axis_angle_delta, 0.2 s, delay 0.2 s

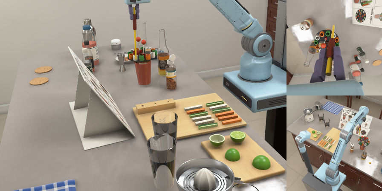R 649 3 364, 4 7 -100, 99 10 5, 14. Base. Camera 930 1490 714, -18 -89 -43, -97 23 -8

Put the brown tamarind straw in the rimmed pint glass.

position: -2.6 -8.5 1.7; rotation: -0.01 0.16 0.99 7.6; gripper: 0.9
base: 0.0 0.0 0.0
